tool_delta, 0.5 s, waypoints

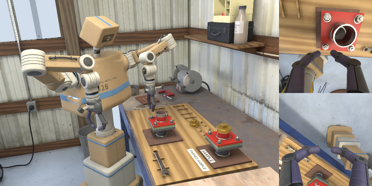R -229 498 1011, 0 100 0, -78 0 63, 24, tips 0 -21 130, 0 20 130. L 36 554 1366, 0 100 0, 29 0 -96, 24, tips 0 21 146, 0 -20 146. Base. Camera 740, -2 32 95, 100 7 0

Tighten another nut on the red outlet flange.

R500500500500500500501t500500500i500500500 L556505496500500396501t500500500i500500500 B500500500
